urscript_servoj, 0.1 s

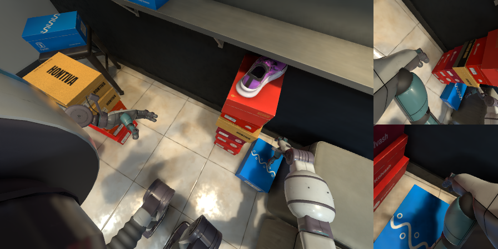R joints 59 28 -32 73 25 -49 22, 769 -275 183, -16 2 -99, 99 3 -16, 119, tips 22 -44 130, 30 160 131, 6 160 132. L joints -20 31 31 135 89 -45 54, 362 308 527, 23 -94 -25, -66 -34 67, 119, tips 21 44 130, 30 -159 131, 6 -160 132. Torso joints 161. Base. Head 37 65. Camera 268 37 1071, 33 26 -91, 61 -79 0
servoj([1.0330, 0.4901, -0.5602, 1.2727, 0.4297, -0.8551, 0.3827]) # right
rq_move(0) # right
set_thumb([0.022, -0.044, 0.130]) # right
set_index([0.030, 0.160, 0.131]) # right
set_middle([0.006, 0.160, 0.132]) # right
servoj([-0.3512, 0.5326, 0.5422, 2.3491, 1.5608, -0.7908, 0.9418]) # left
rq_move(0) # left
set_thumb([0.021, 0.044, 0.130]) # left
set_index([0.030, -0.159, 0.131]) # left
set_middle([0.006, -0.160, 0.132]) # left
set_torso([0.161])
set_base([0.000, 0.000, 0.0000])
set_head([0.6531, 1.1359])

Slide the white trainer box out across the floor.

servoj([1.0471, 0.4694, -0.5676, 1.2399, 0.3939, -0.8513, 0.3877]) # right
servoj([-0.3516, 0.5317, 0.5425, 2.3492, 1.5619, -0.7906, 0.9403]) # left
set_middle([0.005, -0.160, 0.132]) # left
set_base([0.000, 0.000, -0.0001])
